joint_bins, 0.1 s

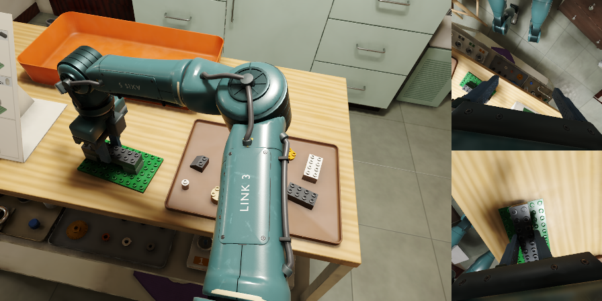R joints 105 19 -112 80 -73 76 -3, 518 -79 45, 1 0 -100, 86 -51 0, 30. L joints 121 39 -88 117 121 -98 81, 330 119 217, 0 0 -100, 0 100 0, 110. Torso joints 269. Base. Camera 57 -202 589, 61 -17 -78, -19 -98 7

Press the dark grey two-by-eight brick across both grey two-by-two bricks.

131 128 129 129 129 130 129 0 128 128 128 129 128 128 129 255 128 128 128 128
